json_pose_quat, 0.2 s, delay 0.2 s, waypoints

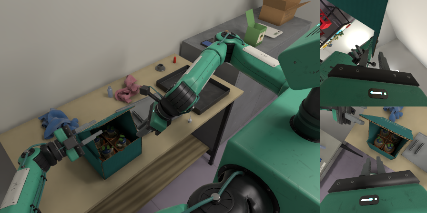R 462 125 287, 44 39 -81, 67 -75 0, 18. L 564 239 297, -6 -99 10, 72 3 69, 30. Base. Camera 31 467 906, 52 -52 -68, -68 -74 4
{"right": {"position": [0.462, 0.125, 0.287], "rotation": [0.111, -0.889, -0.338, -0.287], "gripper": 0.018}, "left": {"position": [0.564, 0.239, 0.297], "rotation": [0.674, 0.623, 0.245, -0.311], "gripper": 0.030}, "base": [0.000, 0.000, 0.000]}

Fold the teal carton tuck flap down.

{"right": {"position": [0.461, 0.126, 0.287]}, "left": {"position": [0.563, 0.224, 0.299], "rotation": [0.674, 0.624, 0.246, -0.310]}, "base": [0.000, 0.000, 0.001]}
